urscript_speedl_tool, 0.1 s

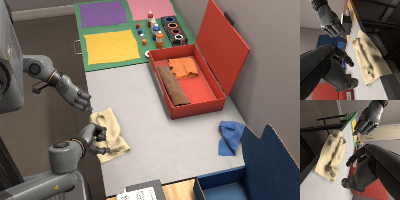R -147 883 649, 66 71 25, -25 -11 96, 20, tips 17 21 123, 26 71 125, 6 44 75, -13 40 67. L -231 884 837, 65 71 27, -49 12 87, 20, tips 17 -21 124, 26 -71 125, 6 -44 75, -13 -40 66. Base. Camera 971, 0 72 69, 100 -1 0

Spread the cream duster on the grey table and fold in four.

speedl(in_tool([-0.008, 0.006, 0.008, -0.01, 0.09, 0.03]), a=5) # right
rq_move(200) # right
set_thumb([-0.001, -0.012, -0.001]) # right
set_index([-0.004, 0.017, -0.003]) # right
set_middle([0.000, 0.000, 0.000]) # right
set_ring([0.000, 0.000, 0.000]) # right
speedl(in_tool([-0.006, -0.005, 0.006, 0.01, 0.12, -0.03]), a=5) # left
rq_move(203) # left
set_thumb([0.000, 0.000, 0.000]) # left
set_index([0.000, 0.000, 0.000]) # left
set_middle([0.000, 0.000, 0.000]) # left
set_ring([0.000, 0.000, 0.000]) # left
set_base([0.000, 0.000, 0.00])
